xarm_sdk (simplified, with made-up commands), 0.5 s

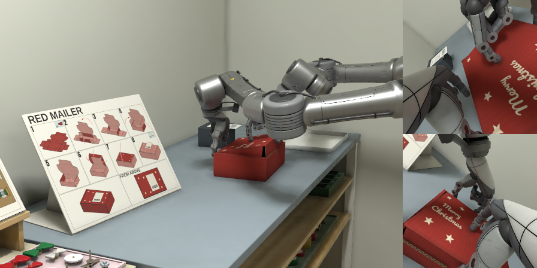R 587 -23 867, -1 0 -100, 100 -6 -1, 46, tips 12 8 134, 17 94 135, 7 47 72, -11 45 64. L 725 5 829, 7 -1 -100, -1 100 -1, 46, tips 12 -8 133, 16 -94 134, 7 -47 80, -11 -44 71. Camera 222 1728 1259, 30 -93 -21, -95 -31 0
right.set_servo_cartesian([587.2, -23.4, 867.3, -179.4, 0.2, 86.6])
right.set_gripper_position(379)
right.move_thumb(11.6, 8.1, 134.0)
right.move_index(16.8, 93.6, 134.7)
right.move_middle(6.6, 47.3, 71.8)
right.move_ring(-10.9, 45.3, 63.7)
left.set_servo_cartesian([725.1, 5.4, 828.6, -179.4, 4.1, -179.5])
left.set_gripper_position(376)
left.move_thumb(11.7, -8.4, 133.2)
left.move_index(16.0, -93.7, 134.4)
left.move_middle(6.7, -47.2, 80.2)
left.move_ring(-10.7, -43.8, 71.3)

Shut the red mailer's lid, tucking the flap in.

right.set_servo_cartesian([614.2, -27.8, 866.6, -172.5, 0.1, 86.2])
right.set_gripper_position(414)
right.move_thumb(10.6, 4.8, 134.0)
right.move_index(15.9, 96.7, 135.3)
right.move_middle(6.8, 47.3, 80.3)
right.move_ring(-10.9, 43.3, 71.8)
left.set_servo_cartesian([725.1, 5.4, 828.8, -179.4, 4.1, -179.4])
left.set_gripper_position(374)
left.move_thumb(11.6, -8.8, 133.2)
left.move_index(16.8, -94.2, 134.6)
left.move_middle(6.6, -47.2, 80.3)
left.move_ring(-10.7, -43.8, 71.4)
